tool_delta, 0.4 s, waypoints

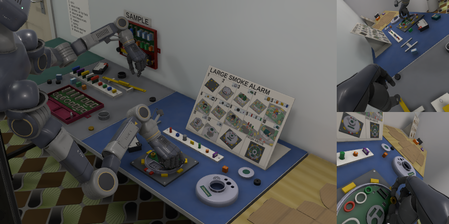R 2 1048 1290, 4 100 -2, 87 -5 -50, 8, tips 15 30 106, 24 61 108, 7 44 69, -10 40 61, -21 40 55. L -161 955 1878, 0 100 0, -70 0 72, 12, tips 15 -28 124, 15 -65 125, 7 -44 74, -10 -40 66, -21 -39 59. Base. Camera 1070, 0 53 85, 100 1 0

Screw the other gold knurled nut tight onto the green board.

R501501502500502460502t501499500i495503500m500500504r500500502l500499502 L500501501500500500499t500500500i499500500m500500499r500500500l500500500 B500500500
